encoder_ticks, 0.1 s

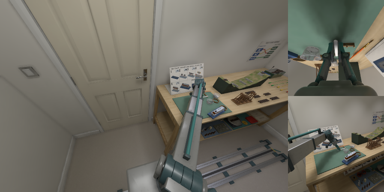R joints 43 89 149 140 -22 -71 52, 595 -618 36, -1 -47 -88, 100 -1 0, 8. Torso joints 603. Base. Camera 34 150 756, 69 -18 -70, -25 -97 0
2538,3059,149,140,1799,1245,2637,8,603,0,0,2048

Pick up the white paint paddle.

2538,3059,148,139,1801,1247,2631,23,603,0,0,2048
